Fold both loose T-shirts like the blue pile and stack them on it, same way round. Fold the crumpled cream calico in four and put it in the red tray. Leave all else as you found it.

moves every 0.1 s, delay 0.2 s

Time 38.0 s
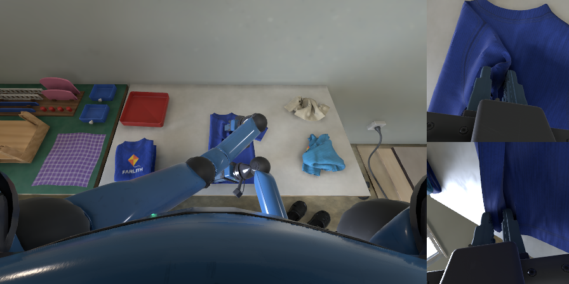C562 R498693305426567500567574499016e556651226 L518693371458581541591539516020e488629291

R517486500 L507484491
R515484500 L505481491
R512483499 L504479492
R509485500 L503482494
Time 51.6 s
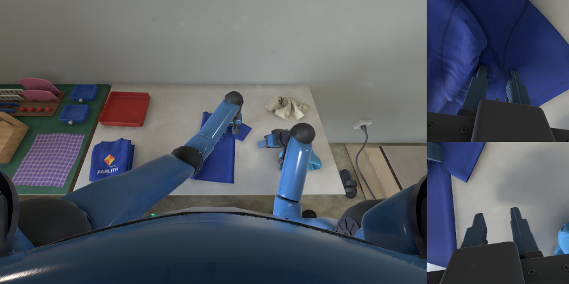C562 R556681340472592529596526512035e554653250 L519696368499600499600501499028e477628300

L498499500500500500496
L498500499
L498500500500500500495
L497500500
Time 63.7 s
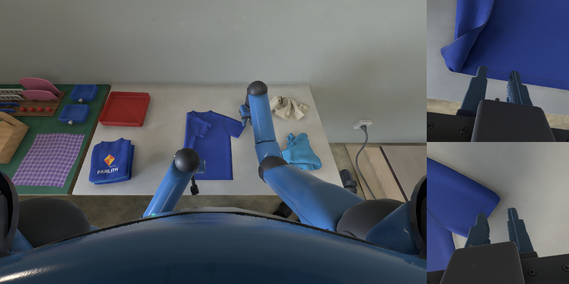C562 R542689375500600500598500520028e548639295 L479682311501598520600500499030e438653236

L474498498
L479501499
L486504499
L494509500
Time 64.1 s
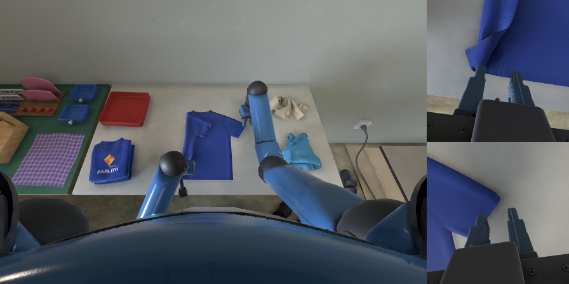C562 R542689375500600500598500520028e548639295 L469679310501597524600499499034e436651229

L498511500
hold
L500501500
hold
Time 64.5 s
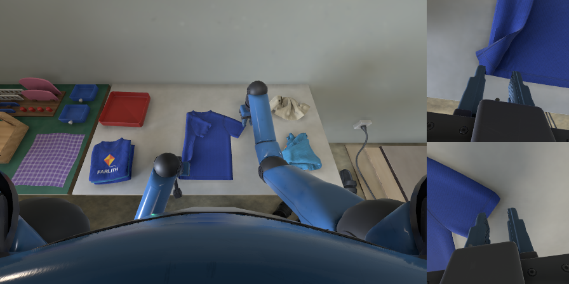C562 R542689375500600500598500520028e548639295 L465683310501597524600500499034e436650225

hold
hold
L497502500498500500500
L494505502495500500497
L490509503492500501500
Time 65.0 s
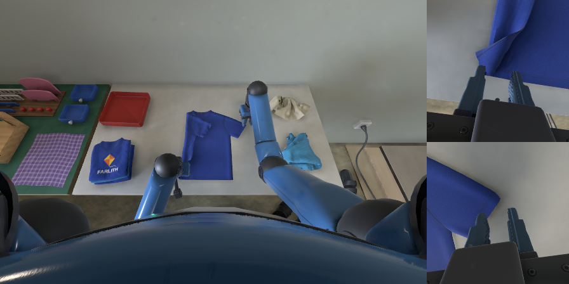C562 R542689375500600500598500520028e548639295 L465683310501597524600500499034e436650225

L488511504491499501500
L487511505490499500500
L487511505490500500500
L489509503492500501500
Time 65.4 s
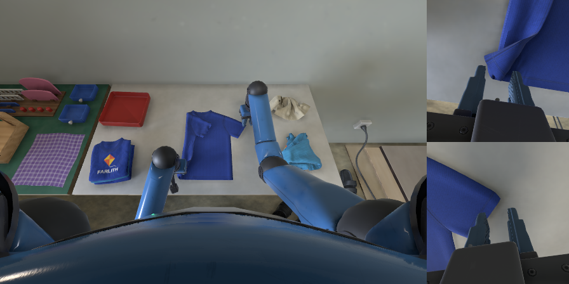C562 R542689375500600500598500520028e548639295 L460687311500599512600500500031e440652229

L492506502494500501500
hold
L499500500499500500500
hold
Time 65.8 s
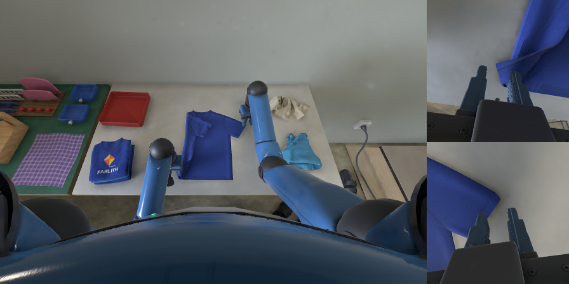C562 R542689375500600500598500520028e548639295 L456691313500600500600500499031e443653236

hold
L500504500
L500507500
L500508500
L500508500
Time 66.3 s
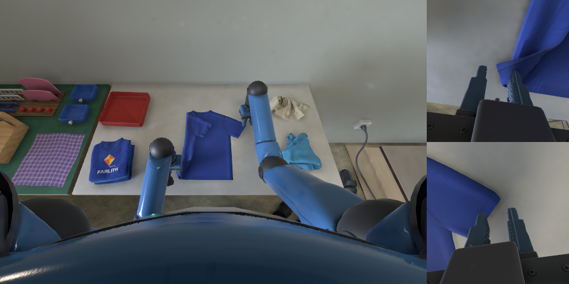C562 R542689375500600500598500520028e548639295 L456692313500600500600500499031e443653237

L500509500
L500508500
L500505500
hold
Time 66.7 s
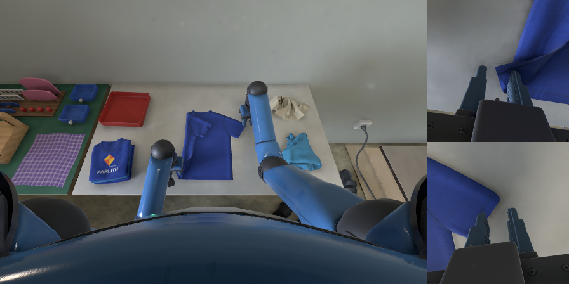C562 R542689375500600500598500520028e548639295 L456695313500600500600500499031e443653236

hold
L500502500500500500500
L500502500500500500493
L502502500
L503502500500500500487
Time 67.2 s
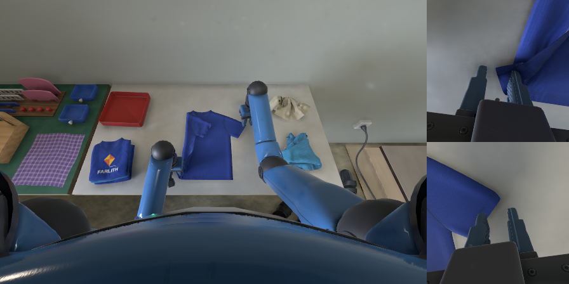C562 R542689375500600500598500520028e548639295 L456696313500600500600500499031e443653236

L503502500
L503501499500500501494
L503501499
L502501499499500500494
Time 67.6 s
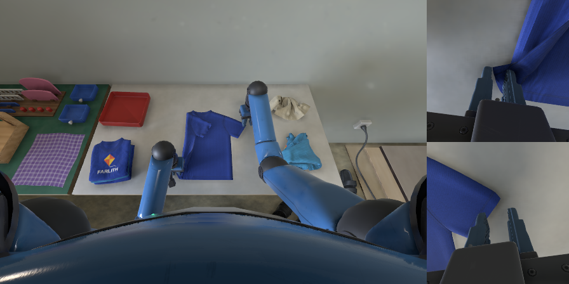C562 R542689375500600500598500520028e548639295 L457696313501600501600499499017e443653235

L503501500499500500494
L503501500500500500495
L503501500
L503501500
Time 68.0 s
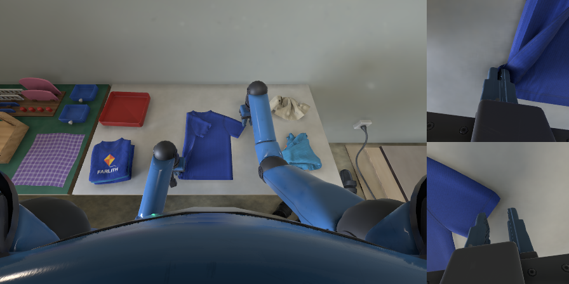C562 R542689375500600500598500520028e548639295 L458696313500600500600500499003e443653236

hold
hold
L500501499
hold
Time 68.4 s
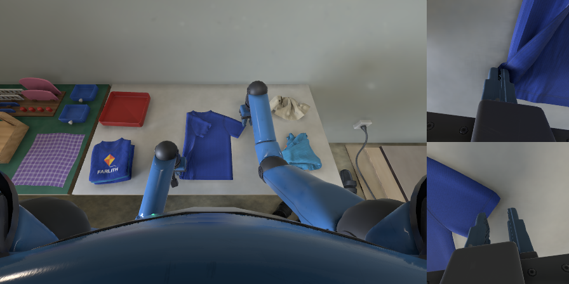C562 R542689375500600500598500520028e548639295 L459696313500600501600500499002e442653236

hold
L501498499500502502500
L502495499500504504500
L503492499501506507500
L505489498502508508500
L506489497502509508500
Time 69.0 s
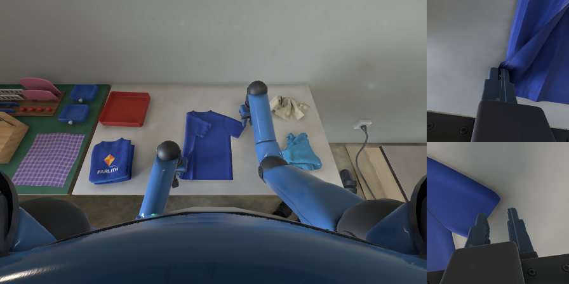C562 R542689375500600500598500520028e548639295 L460695313496600501600504495002e442653236

L507490497502509509500
L509491497502509509500
L510492497502509509500
L510494496501508508500
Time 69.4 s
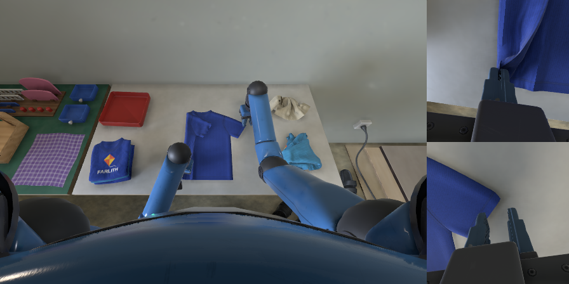C562 R542689375500600500598500520028e548639295 L462690311483598506597518483002e441653237

L510496495501508508500
L511498496502509509500
L511500496502509509500
L510502496502509508500
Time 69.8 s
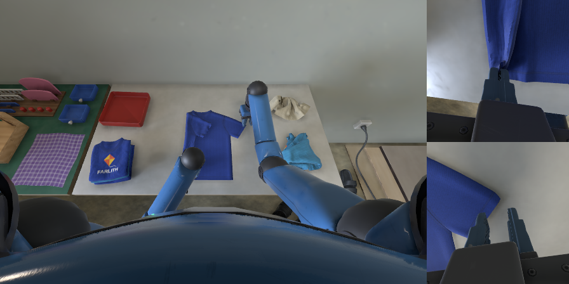C562 R542689375500600500598500520028e548639295 L467688310471595511591531471002e440653239

L509504496502509508500
L509505496502508509500
L508506496501508509500
L506507497501508509500
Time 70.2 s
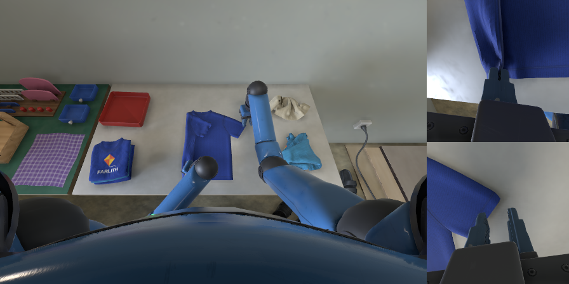C562 R542689375500600500598500520028e548639295 L471689308461590519581544461002e439653241

L505508498502508508500
L504507499502507506500
L502505499501505505500
hold
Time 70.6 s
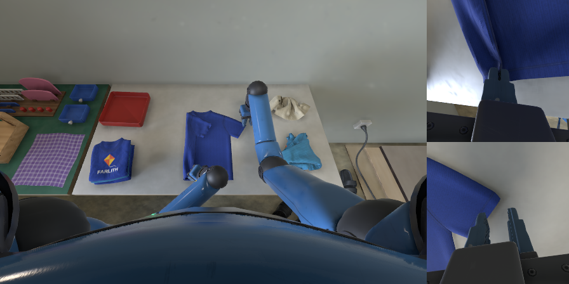C562 R542689375500600500598500520028e548639295 L474693307452584527569555453002e440653243

hold
hold
L500500500500501500512
hold
hold
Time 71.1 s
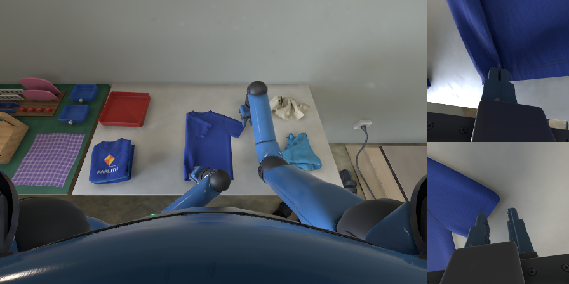C562 R542689375500600500598500520028e548639295 L474694307450582528566557451002e440653243

hold
hold
hold
hold
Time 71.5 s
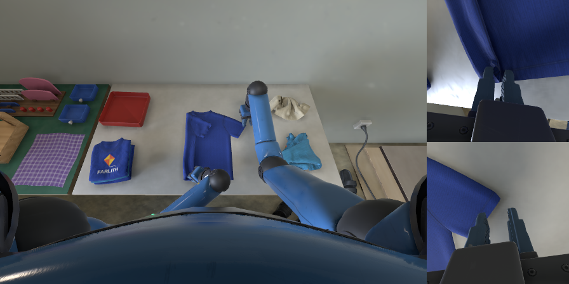C562 R542689375500600500598500520028e548639295 L474694307451582529566557450014e439653243

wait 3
L502497499501500497500
L505494498503500494500
L509491497504500491500
L511490496505500488503
L513492498503497487500
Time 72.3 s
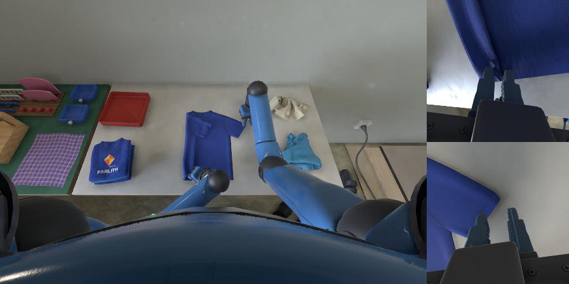C562 R542689375500600500598500520028e548639295 L475693307453583530567556451014e438653242

L513495499500494488506
R500500501 L515496501499492488500
L516497501498492488504
R500500502 L517497501498492488500
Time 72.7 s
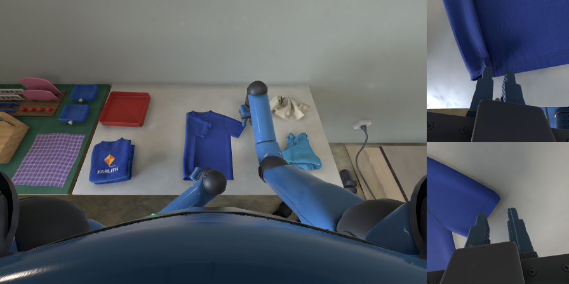C562 R542689375500600500598500520028e549639295 L480689306467588533578545456016e436653241

L517498502498492488503
R500499501 L519498502497492488500
R500499502 L520499502497491489500
R500500503500499500500 L523500502496491491500
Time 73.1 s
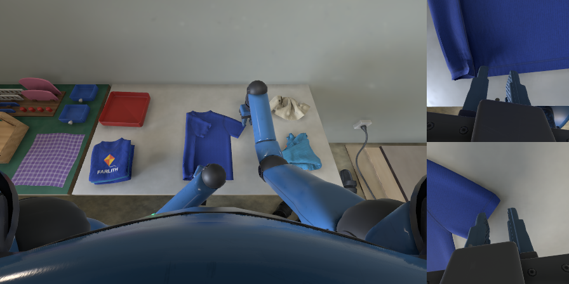C562 R542689375500600500598500520028e548638296 L488688306482595527590527467027e439653242

R500501502 L525501501494490493500
R501501502500498500500 L529502501492490494500
R501502503500498500500 L532504502491490495500
R501504503500498500500 L536505502491490495500
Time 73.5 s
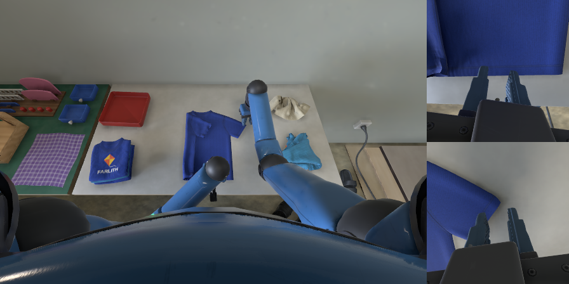C562 R542689376500600500598500520028e548638297 L498688307492598519597512479027e445653247

R500504503500498500500 L537505502492490495500
R500503503500498500500 L532504502493491496500
R500502502 L524503501495494497500
L512502500
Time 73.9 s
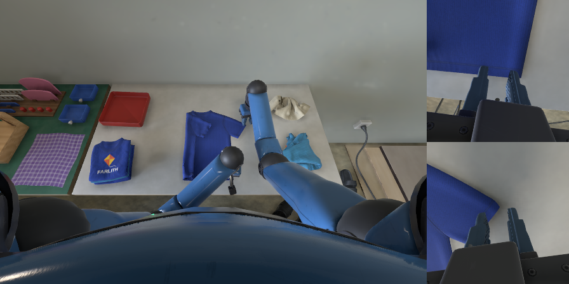C562 R542690377500600500597500523028e548637298 L512690308497600506600504492027e456652256

L503500500499499499500
hold
R500500500
hold
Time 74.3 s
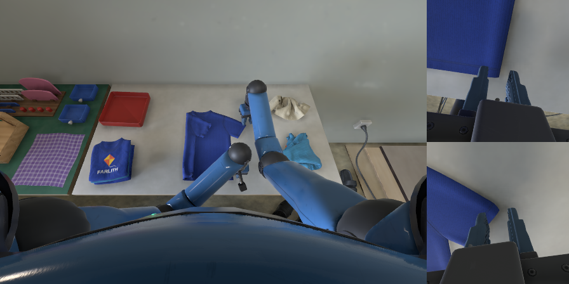C562 R542691378500600500597500525028e548637298 L520691308500600500600500500027e460651259

R500502500 L500502500
R500504500 L501505499
R500507499500499500500 L501507499501501500500
R500508500 L501508499
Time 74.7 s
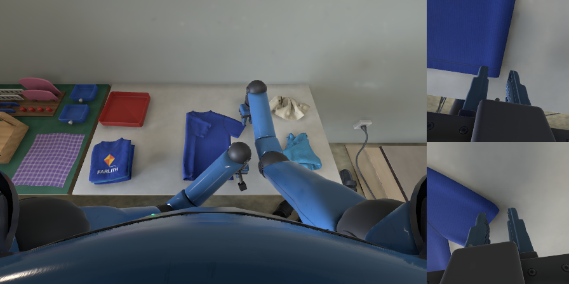C562 R542691378500600500597500525028e548636298 L520691308500600500600500500027e460651259

R500509500 L501509499
R500509500501500500500 L502509499
R500507500 L502507499
R499505500 L501505499
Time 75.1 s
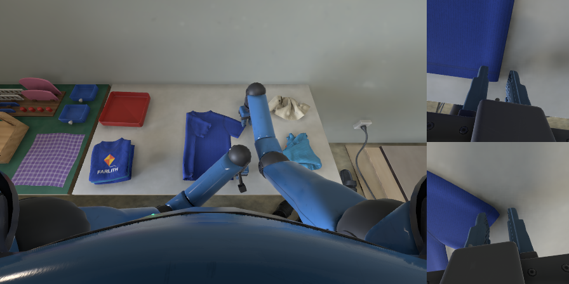C562 R542695378500600500597500525028e548637299 L521695308500600500600500499027e460651258

hold
hold
L500502500
hold
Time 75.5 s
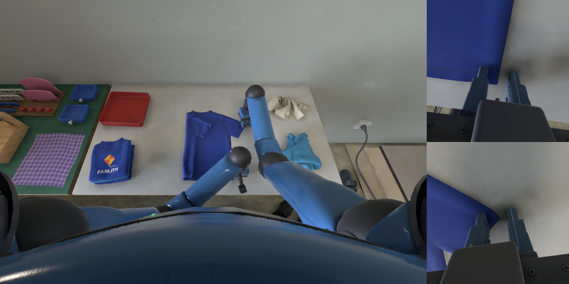C562 R542697378500600501597500525028e548637298 L521697308500600501600500499027e460652259

R500502500500500500495 L500502500500500500495
R499502499 L499502500
R498502499500500500489 L498502500500500500490
R497502499 L497502500
R497502499499500499489 L496502500500500500487
R497502499 L496502500
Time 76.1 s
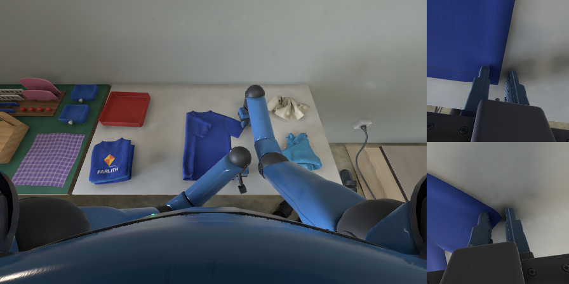C562 R541697378500600501597500526017e548637298 L521697308500600501600500499018e459652259

R498502499500500500496 L497502500500500500496
R498502499 L496502500
R498502499500500500495 L497502500500500500495
R497502498 L496502500
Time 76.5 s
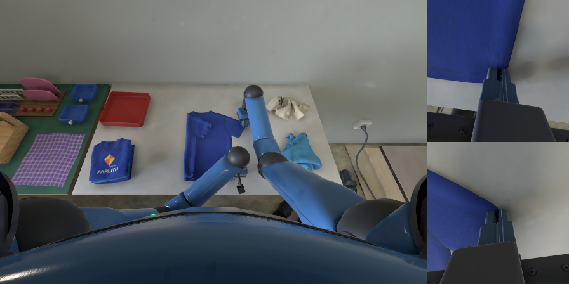C562 R540697378500600501597500526004e548637298 L520697308500600501600500499004e459652258

hold
R499502499 L498502500
L498502500
hold
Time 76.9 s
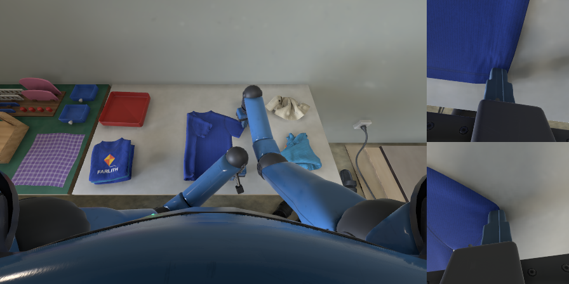C562 R539697378500600501597500526000e547637298 L519697308500600501600500499000e458652257

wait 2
R499500499 L499500500
R499498499 L499498500
R500496500 L499496500
R500494500500500500516 L500494500500500500516
R499495499 L499495500
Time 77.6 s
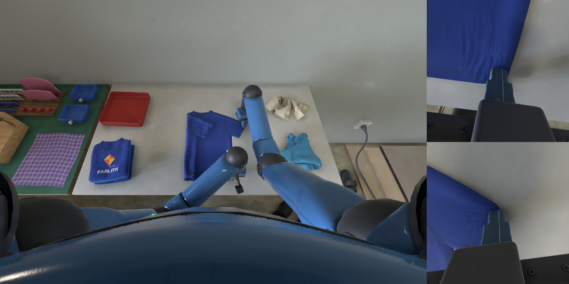C562 R539696377500600500597500526000e547637297 L518696307500600501600500499000e458652257

R498498498500500500528 L498498500499500500528
R497499499 L497500500
R496500499499501501500 L498499501
L498499500
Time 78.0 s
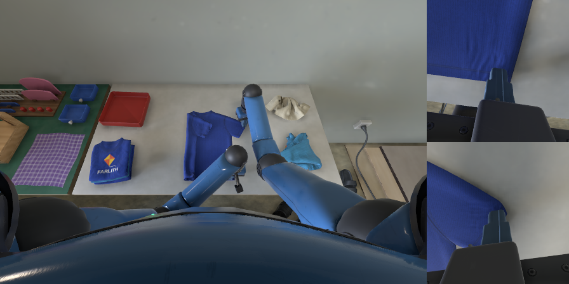C562 R538695377500600500597500526000e547637297 L518695308500600500600500499002e458652257

R499500500500500500500 L499500500
hold
hold
hold
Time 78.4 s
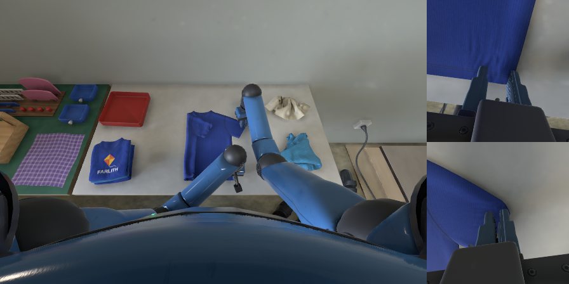C562 R538695377500600500597500525008e547637297 L517695308500600500600500499028e457652257

hold
R500501499 L501501500
R500503499 L501503500
R500504500 L501504499
R501504500 L500504499
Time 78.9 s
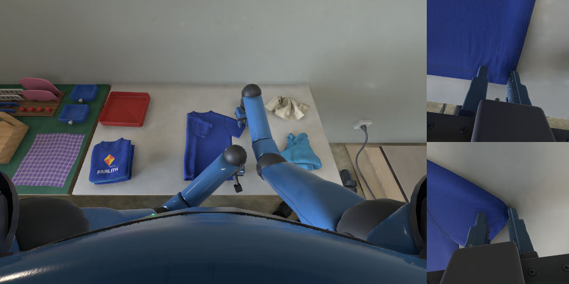C562 R537695377500600500597500525028e547637297 L517695308500600500600500499028e457652257

R501504500 L500504500
R500504500 L500503500
R500502500
L500502500
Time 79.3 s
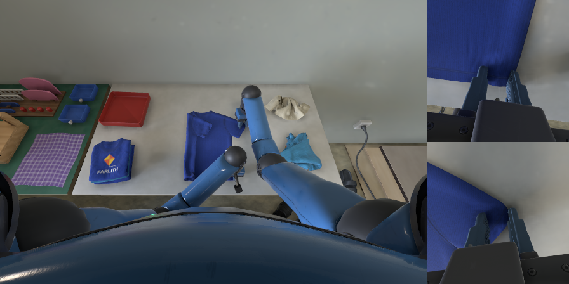C562 R538697377500600500597500525028e547637297 L517697308500600500600500499028e457652257

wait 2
R499502499500500500493 L499502500500500500493
R498502499500500500490 L498502500500500500490
R498502499
R497502499500500500490 L497502500
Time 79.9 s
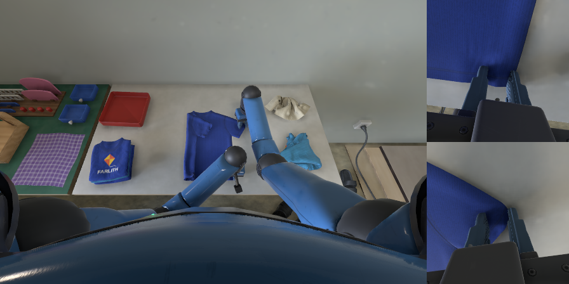C562 R537697377500600500597500525028e547637298 L517697308500600500600500499028e457652257

R497502499 L496502500
R498502499499500500491 L497502500500500500491
R498502499 L497502500
R498502499500500500497 L497502500500500500497
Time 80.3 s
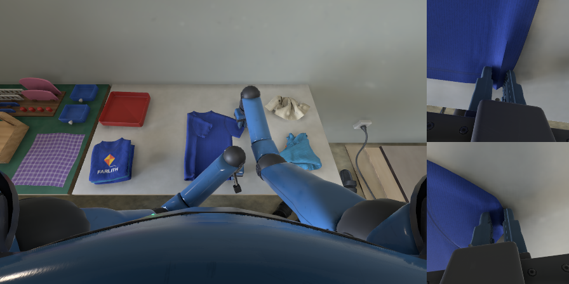C562 R537697377500600500597500525011e546637297 L516697308500600500600500499011e457652257

R497502499 L497502500
R497502499 L497502499
R497502499 L496502499
L496502500
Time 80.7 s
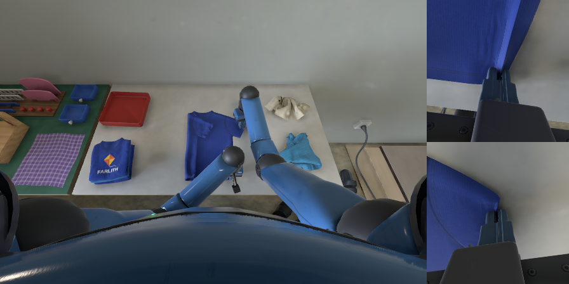C562 R535697377500600500597500525003e546637297 L515697308500600500600500499005e456652257

R499502499 L497502500500499500490
R499502499
hold
hold
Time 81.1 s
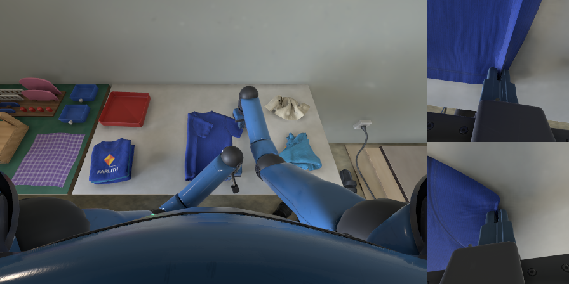C562 R535697376500600500597500525003e546637297 L515697308500600500600500499004e455652256

hold
R498496499501501498500 L499500500500500498500
R495489499503503497500 L498499500500500495500
R491481500505504496500 L497497500500500491500
R487475501507505495500 L496495499500500489500
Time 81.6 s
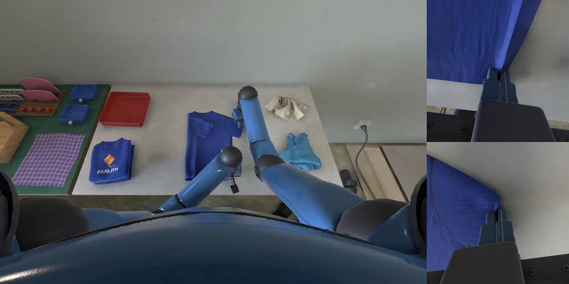C562 R534696376501600501597498524003e545638296 L514697308503600500600497499004e455652255

R483475500507505494500 L496494500500500488500
R480478499506505494500 L496495500500500488500
R478481500506505495500 L495496500500500489500
R476483501507505495500 L495496500500500489500
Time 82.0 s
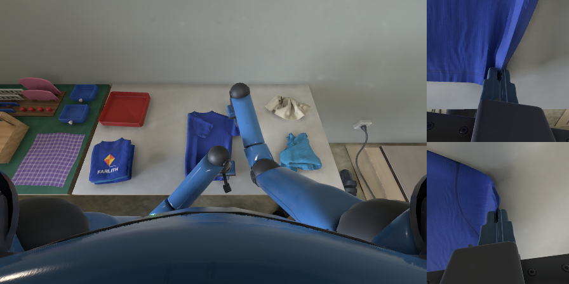C562 R529687376508599510598490517003e542639293 L513695308517599500599483499004e449653251

R474486500506505495500 L495496500500500489500
R473489500506505495500 L494497500500500489500
R472492500506505495500 L494497500500500490500
R471494500506505495500 L494498500500500490500
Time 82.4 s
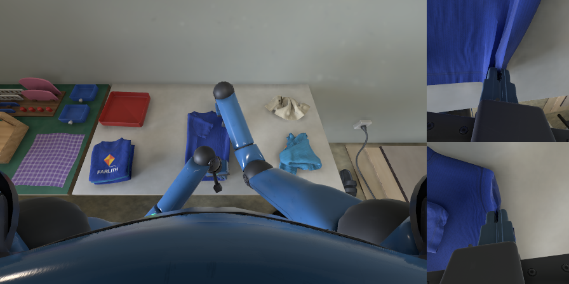C562 R517679376518596519598480507003e535639292 L511693308535594500594465499004e444653245

R471497500506505495500 L494499500500500489500
R472500500506505495500 L494499500500500489500
R472502501506505496500 L494499500500500490500
R472504500507505496500 L494500500500500490500
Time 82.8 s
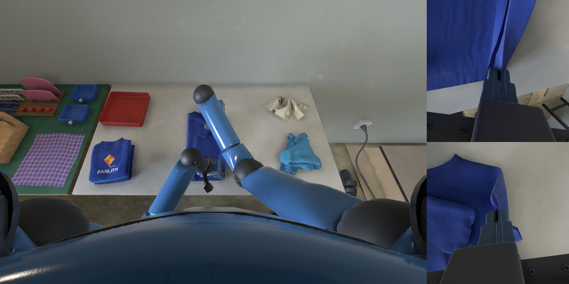C562 R504677376528593526596472497003e528637292 L508692308550587500587450499004e441653239

R473508500507504495500 L494501499500500489500
R474511500506504495500 L494501500500500489500
R475513500506505495500 L495501500500500489500
R477516500507506494500 L495502500500500489500
